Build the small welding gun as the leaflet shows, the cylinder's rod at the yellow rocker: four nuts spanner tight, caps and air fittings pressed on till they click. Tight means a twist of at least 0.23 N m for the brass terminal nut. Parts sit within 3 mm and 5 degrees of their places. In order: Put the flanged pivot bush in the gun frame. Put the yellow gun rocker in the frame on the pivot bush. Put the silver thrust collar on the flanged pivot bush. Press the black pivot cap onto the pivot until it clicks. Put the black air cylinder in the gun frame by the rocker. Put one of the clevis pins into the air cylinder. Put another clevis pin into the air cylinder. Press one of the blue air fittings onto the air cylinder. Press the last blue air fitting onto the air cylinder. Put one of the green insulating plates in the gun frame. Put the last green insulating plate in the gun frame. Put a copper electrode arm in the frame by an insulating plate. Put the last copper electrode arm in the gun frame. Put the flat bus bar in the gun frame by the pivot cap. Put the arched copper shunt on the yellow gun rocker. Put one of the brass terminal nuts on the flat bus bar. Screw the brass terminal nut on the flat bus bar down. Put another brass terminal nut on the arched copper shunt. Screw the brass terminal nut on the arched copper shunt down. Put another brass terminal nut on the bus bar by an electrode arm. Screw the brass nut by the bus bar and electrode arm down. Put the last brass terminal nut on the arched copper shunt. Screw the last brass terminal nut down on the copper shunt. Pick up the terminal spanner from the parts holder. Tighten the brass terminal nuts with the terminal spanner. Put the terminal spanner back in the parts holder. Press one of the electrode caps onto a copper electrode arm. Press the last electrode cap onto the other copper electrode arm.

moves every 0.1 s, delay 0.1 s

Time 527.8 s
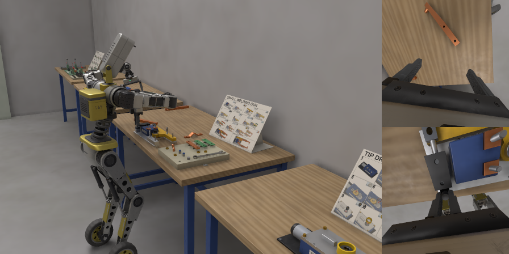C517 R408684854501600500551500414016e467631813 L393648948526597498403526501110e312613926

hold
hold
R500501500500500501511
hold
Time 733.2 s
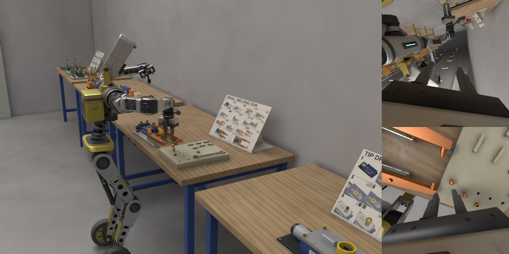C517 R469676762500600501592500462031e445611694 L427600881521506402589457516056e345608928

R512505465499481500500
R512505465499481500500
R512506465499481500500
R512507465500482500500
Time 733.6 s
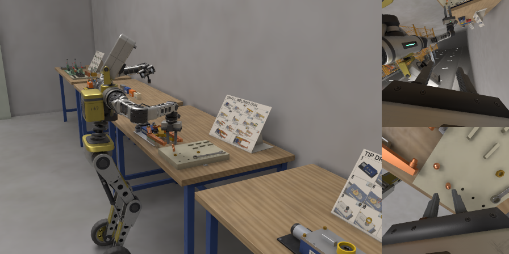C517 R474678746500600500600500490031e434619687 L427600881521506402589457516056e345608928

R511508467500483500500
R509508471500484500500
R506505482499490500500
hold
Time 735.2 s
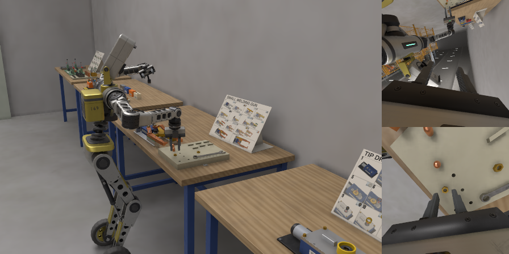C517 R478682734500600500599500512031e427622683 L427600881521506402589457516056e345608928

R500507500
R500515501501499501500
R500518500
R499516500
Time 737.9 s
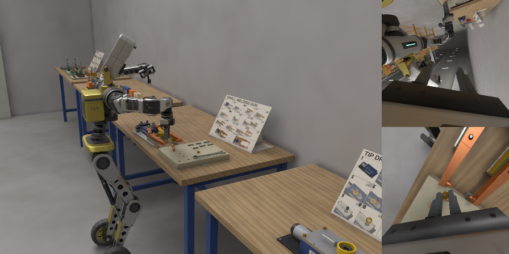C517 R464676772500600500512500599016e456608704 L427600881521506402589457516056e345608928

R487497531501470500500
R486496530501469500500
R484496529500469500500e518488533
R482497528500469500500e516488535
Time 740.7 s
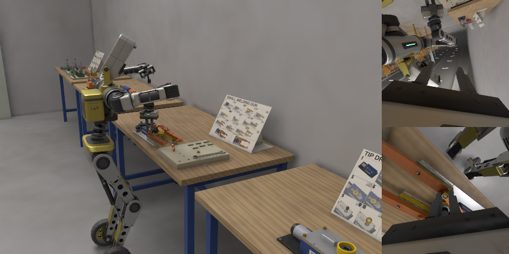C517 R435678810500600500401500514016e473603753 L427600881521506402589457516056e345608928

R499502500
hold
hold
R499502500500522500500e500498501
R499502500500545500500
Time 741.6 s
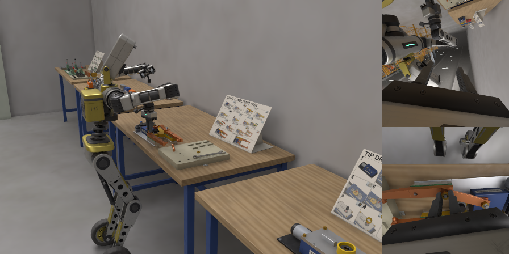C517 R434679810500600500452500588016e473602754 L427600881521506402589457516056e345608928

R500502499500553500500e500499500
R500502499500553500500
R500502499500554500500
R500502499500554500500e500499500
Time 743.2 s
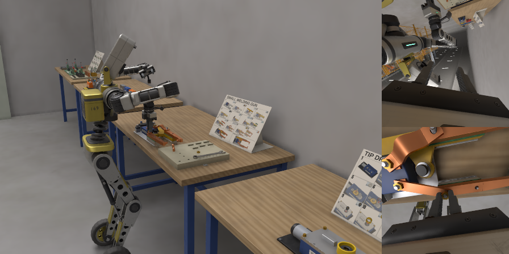C517 R435679811500600501539500408016e473600754 L427600881521506402589457516056e345608928

R499501499500554500500
R499501499500553500500
R499501499500553501500
R499501499500550501500
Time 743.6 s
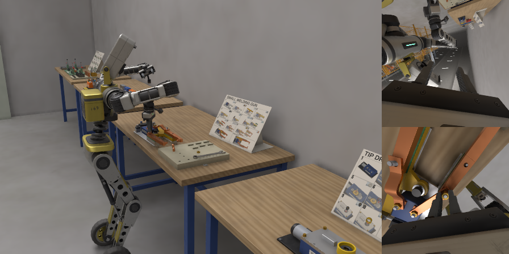C517 R435679810500600500460500408016e472599754 L427600881521506402589457516056e345608928

R499501499500531500500
hold
hold
hold
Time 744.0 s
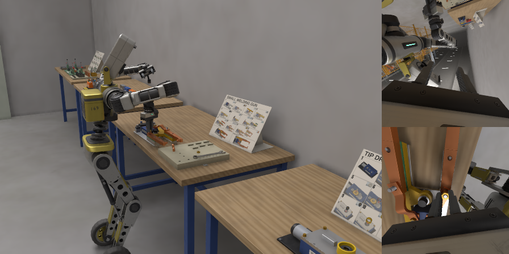C517 R435679810501600500437501423016e472599754 L427600881521506402589457516056e345608928

R499500500500495501510
R499499500500488501509e499497500
R499499500500472500500
R500499501500456500500
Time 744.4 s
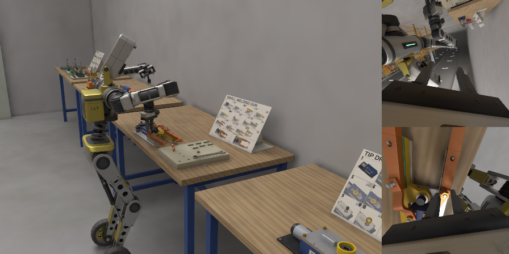C517 R434679810500600500455500411025e472598754 L427600881521506402589457516056e345608928

R500500501500449500500
R500500500500449500500e501501499
R500500499500449500500
R500500500500448500500
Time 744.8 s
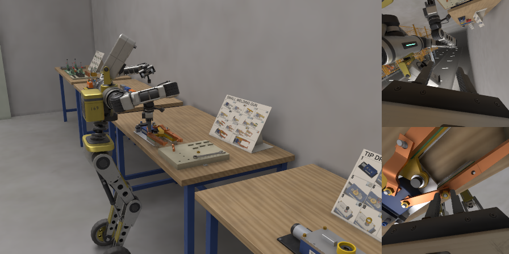C517 R434678810500600500531500405025e473599754 L427600881521506402589457516056e345607928

R500500500500448500500e500500500
R500500500500448500500
R500500500500448500500
R500500500500449500500
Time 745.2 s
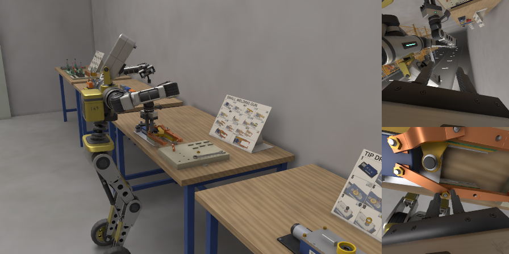C517 R434678810500600500590500456025e473600754 L427600881521506402589457516056e345608928

R500500500500449500500e500499500
R500500500500448500500
R500500500500448500500
R500500500500449500500
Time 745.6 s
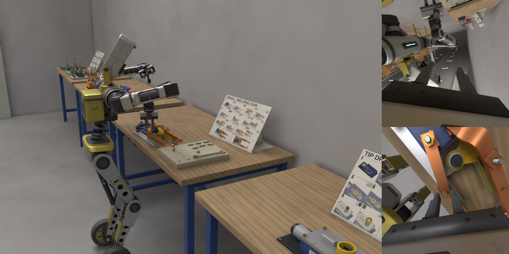C517 R434679810500600500594500533025e473601754 L427600881521506402589457516056e345608928

R500500500500449500500e500500500
R500500500500448501500
R500500500500448500500
R500500500500448500500
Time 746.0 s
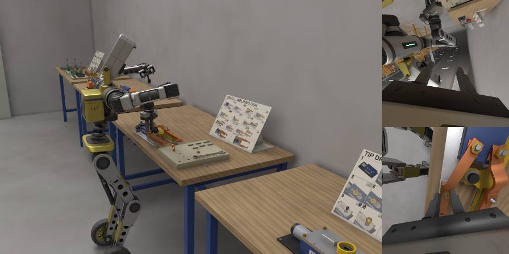C517 R434678810500600500543500590025e473602754 L427600881521506402589457516056e345607928

R500500500500448500500e500500500
R500500500500449500500
R500500500500449500500
R500500500500448500500
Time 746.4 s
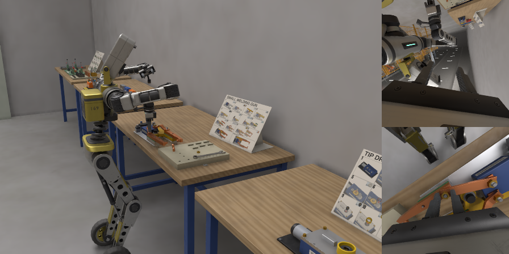C517 R434678810500600500466500594025e473602753 L427600881521506402589457516056e345607928

R500500500500448500500e499498501
R500500500500449500500
R500500500500449500500
R500500500500452500475
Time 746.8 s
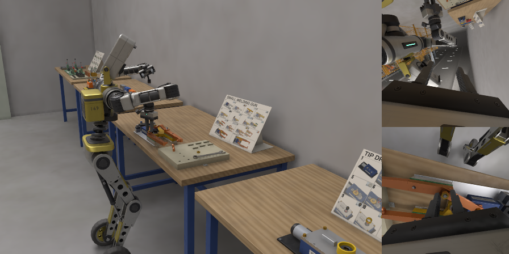C517 R434678810500600500409500542025e473603753 L427600881521506402589457516056e345608928

R500500500500472500500
R499500500500497500500
R499500500500523500500
R500500500500543500500e499496502
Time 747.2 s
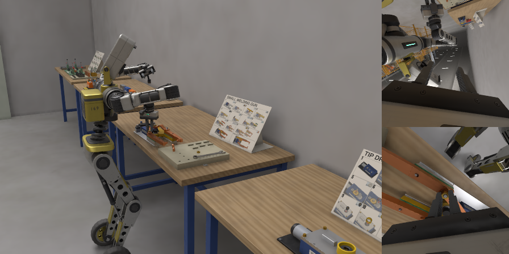C517 R435678810500600500406500533016e473603753 L427600881521506402589457516056e345608928

R500500500500551500500
R500500500500552500500
R500500500500553500500
R500500500500553500500e499497501
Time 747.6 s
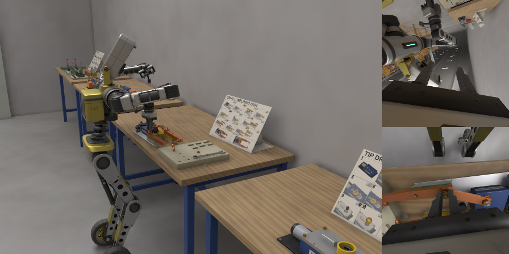C517 R434679810500600500458500591016e473603753 L427600881521506402589457516056e345607928

R500500500500552500500
R500500500500552500500
R500500500500552500500
R500500500500552500500e500497500
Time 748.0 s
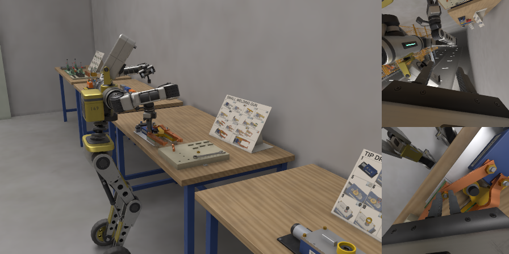C517 R434679811500600500535500594016e473602754 L427600881521506402589457516056e345608928

R500500500500552500500
R500499499500552500500
R500499499500552500500e499497500
R500499499500553500500
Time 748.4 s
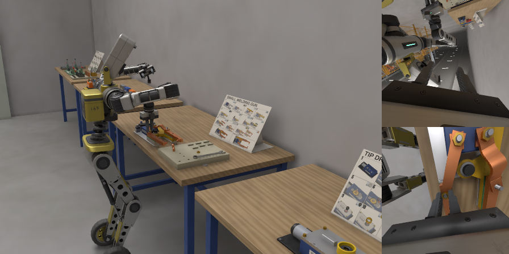C517 R435679811500600500592500540016e473601754 L427600881521506402589457516056e345607928

R499499499500553500500
R499499499500552500500e499497501
R499499499500552500500
R499499499500552500500
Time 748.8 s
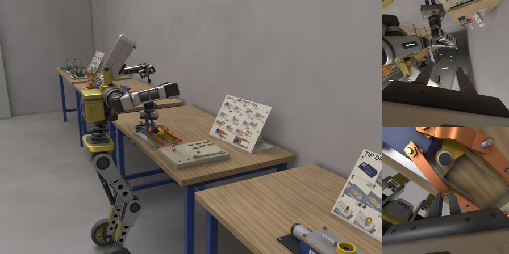C517 R435679811500600500592500461016e473600754 L427600881521506402589457516056e345607928

R499499499500552500500e499498501
R499499499500552500500
R499499499500552500500e499496500
R499499500500552500500
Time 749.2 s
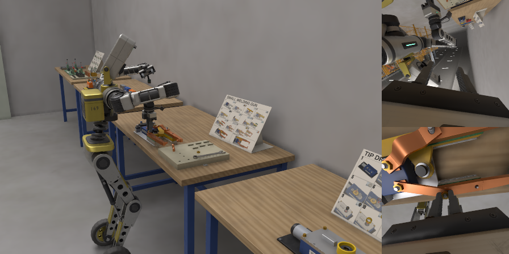C517 R435679811500600500527500404016e472600754 L427600881521506402589457516056e345608928

R499499500500552500500
R499499500500552500500e499495501
R499499500500552500500
R499499500500548500500
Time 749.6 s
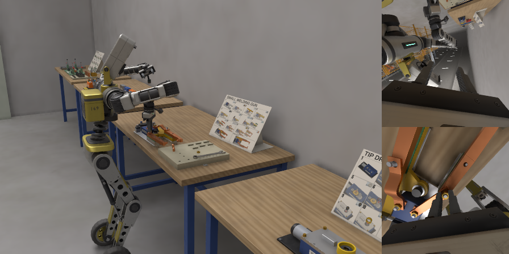C517 R435679810500600500459500409016e472598754 L427600881521506402589457516056e345608928

R499499500500530500500
R499499500500511500500
hold
hold
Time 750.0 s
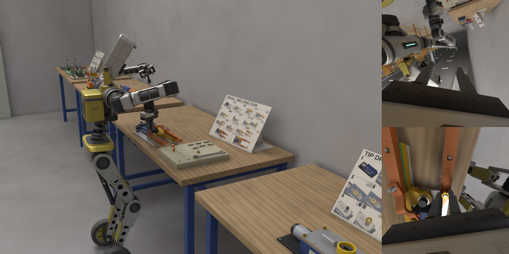C517 R435679810500600500436500424016e472598754 L427600881521506402589457516056e345608928

R499499500500494500510
R499500500500487500509
R499500500500471500500
R500500500500455500500
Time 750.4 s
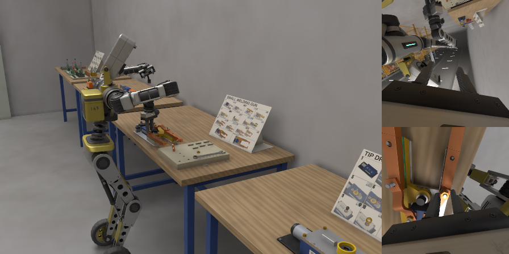C517 R434679810500600500455500411025e472599754 L427600881521506402589457516056e345608928

R500500500500449500500e500500500
R500500500500449500500
R500500500500449500500
R501500500500448500500e500501500
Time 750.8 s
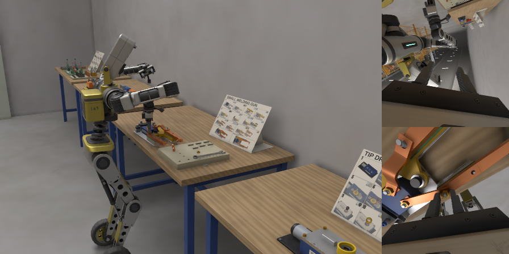C517 R434679810500600500531500405025e473600754 L427600881521506402589457516056e345608928

R500500500500448500500
R500500500500449500500
R500500500500449500500
R500500500500448500500e500500500
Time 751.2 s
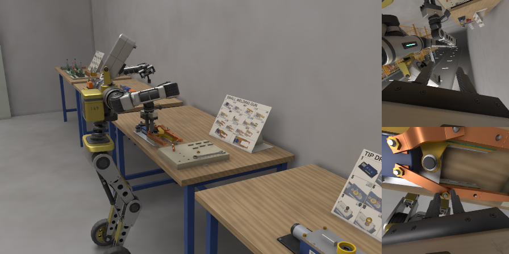C517 R434679810500600500589500455025e473601754 L427600881521506402589457516056e345607928

R500500500500448500500
R500500500500448500500
R500500500500448501500e500500499
R500500500500449500500
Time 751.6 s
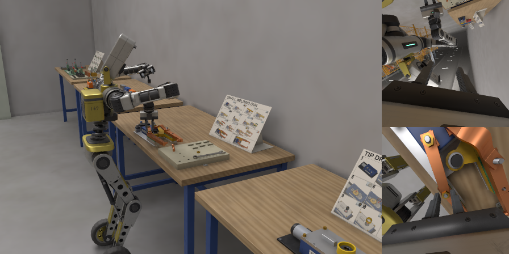C517 R434679810500600500591500542025e473601754 L427600881521506402589457516056e345607928

R500500500500449500500
R500500500500448500500
R500500500500448500500e500500500
R500500500500449500500
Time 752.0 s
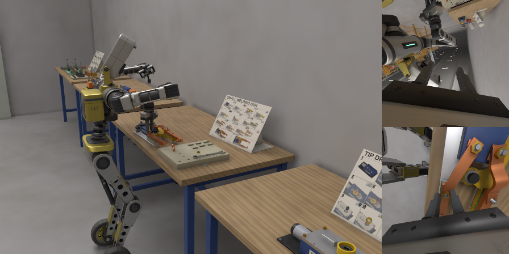C517 R434679810500600500543500590025e473601754 L427600881521506402589457516056e345608928

R500500500500449500500
R500500500500448500500
R500500500500448500500e500499500
R500500500500448500500
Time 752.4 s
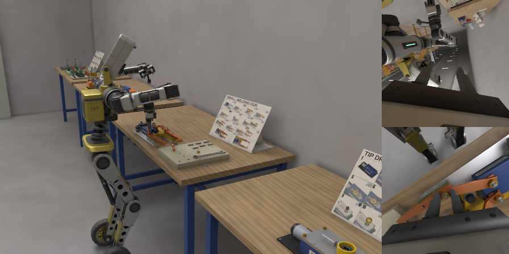C517 R434679810500600500457500590025e473602754 L427600881521506402589457516056e345607928

R500500500500448500500
R500500500500449500500
R500500500500449500500e499498501
R500500500500452500475
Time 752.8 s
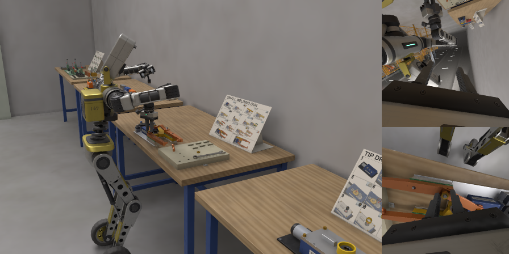C517 R434679810500600500409500542025e473602753 L427600881521506402589457516056e345608928

R500500500500472500500
R499500500500497500500
R499500500499523499500
R499500500499543500500
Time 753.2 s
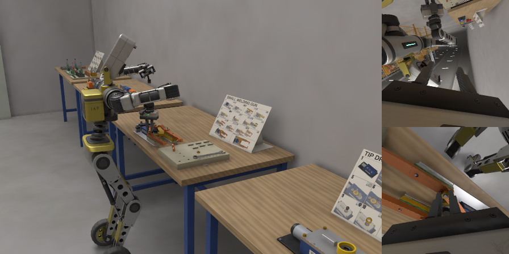C517 R435679810500600500406500533016e473602754 L427600881521506402589457516056e345608928

R499500500500552500500
R499500500500553500500e500497500
R499500500500552500500
R499500500500553500500
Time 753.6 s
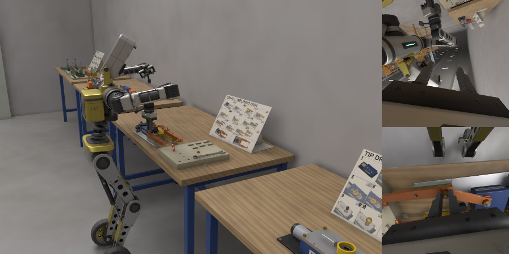C517 R435679810500600500458500591016e473602754 L427600881521506402589457516056e345608928

R499500500500552500500
R499500500500552500500e500496500
R499500500500552500500
R499500500500552500500
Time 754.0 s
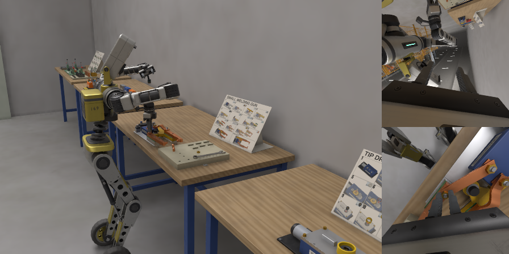C517 R435679811500600500535500594016e473601754 L427600881521506402589457516056e345608928

R499500500500552500500
R499500500500552500500e500497500
R499500500500552500500
R499500500500553500500
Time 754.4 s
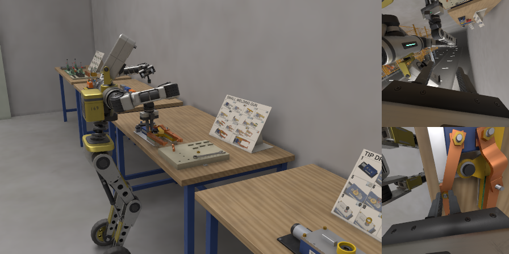C517 R435679811500600500592500540016e473601754 L427600881521506402589457516056e345607928

R499499500500553500500
R499499500500552500500e499497501
R499499500500552500500
R499499500500552500500
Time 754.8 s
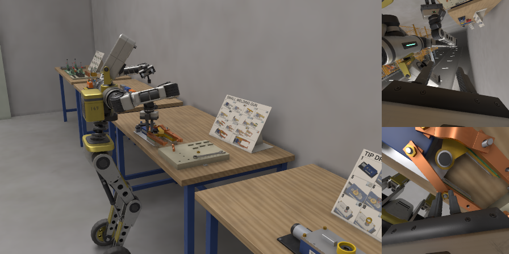C517 R435679811500600500588500453016e473600754 L427600881521506402589457516056e345608928

R499499500500552500500e499496501
R499499500500552500500
R499499500500552500500
R499499500500552500500
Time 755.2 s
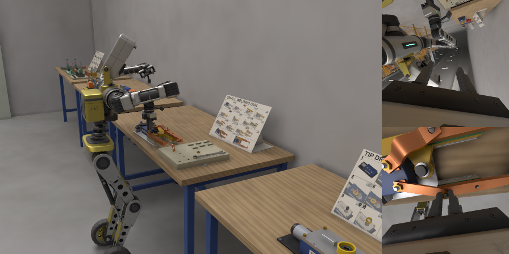C517 R435679811500600500528500404016e473600754 L427600881521506402589457516056e345608928

R499499500500552500500e499496501
R499499500500552500500
R499499500500552500500
R499499500500549500500
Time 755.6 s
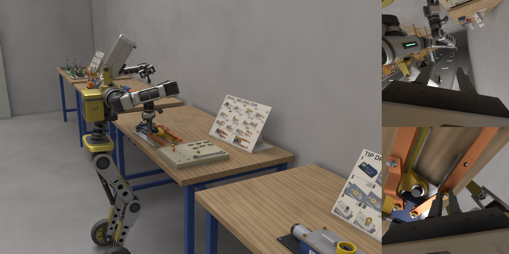C517 R435679810500600500459500409016e472599754 L427600881521506402589457516056e345608928

R499499500500530500500
R499499500500510500500
hold
hold
